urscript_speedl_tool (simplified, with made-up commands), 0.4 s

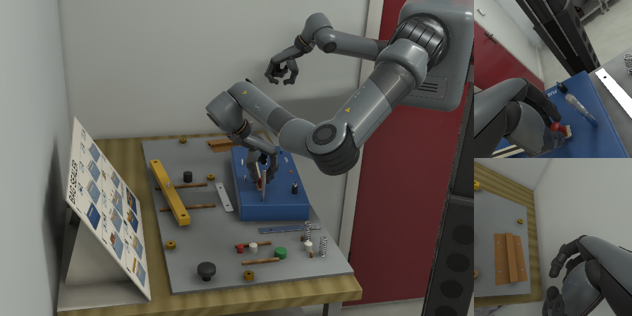R 164 632 1858, 0 100 0, -94 1 35, 4, tips 17 32 108, 25 61 109, 6 44 75, -13 40 66. L 87 737 1403, 0 100 0, -94 0 -34, 13, tips 16 -33 124, 25 -63 125, 6 -61 124, -14 -42 56. Base. Camera 840, 1 44 90, 100 -3 0

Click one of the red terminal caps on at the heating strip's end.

right: speedl(in_tool([0.000, 0.000, 0.000, 0.00, 0.00, 0.00]), a=5)
right: rq_move(245)
right: set_thumb([0.000, 0.000, 0.000])
right: set_index([0.000, 0.000, 0.000])
right: set_middle([0.000, 0.000, 0.000])
right: set_ring([0.000, 0.000, 0.000])
left: speedl(in_tool([0.001, -0.001, -0.024, 0.00, 0.00, 0.00]), a=5)
left: rq_move(205)
left: set_thumb([0.000, 0.008, 0.000])
left: set_index([0.000, 0.000, 0.000])
left: set_middle([0.000, -0.004, 0.000])
left: set_ring([0.000, 0.003, 0.013])
set_base([0.000, 0.000, 0.000])
